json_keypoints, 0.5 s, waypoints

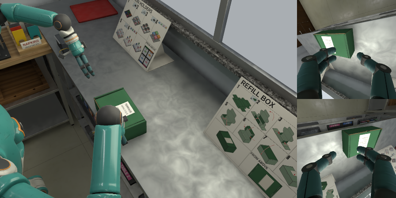R 476 -190 193, 26 42 -87, 1 90 44, 51, tips 0 -35 145, 12 34 147, -12 33 147. L 518 166 194, 16 -48 -86, 29 86 -42, 52, tips 0 35 146, 12 -34 147, -12 -34 146. Base. Camera 261 -739 948, 37 59 -72, 84 -54 0
{"right": {"points": [444.4, -240.9, 296.8, 475.5, -222.2, 177.0, 476.4, -158.5, 208.2], "thumb": [0.0, -34.6, 145.5], "index": [11.5, 33.5, 146.7], "middle": [-11.5, 33.3, 146.5]}, "left": {"points": [499.1, 223.2, 297.4, 528.6, 196.4, 178.6, 508.1, 134.9, 209.0], "thumb": [0.0, 35.0, 145.8], "index": [11.5, -33.9, 146.6], "middle": [-11.5, -33.5, 146.5]}, "base": [0.0, 0.0, 0.000]}

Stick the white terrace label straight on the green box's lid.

{"right": {"points": [444.3, -241.3, 294.8, 475.2, -223.5, 174.6, 476.2, -158.4, 206.4], "thumb": [0.0, -35.3, 145.4], "index": [11.5, 34.8, 146.5], "middle": [-11.5, 34.3, 146.4]}, "left": {"points": [497.9, 223.3, 297.4, 527.3, 197.0, 178.4, 506.7, 134.5, 209.2], "thumb": [0.0, 35.4, 145.9], "index": [11.5, -34.8, 146.6], "middle": [-11.5, -34.2, 146.5]}, "base": [0.0, -0.1, 0.000]}
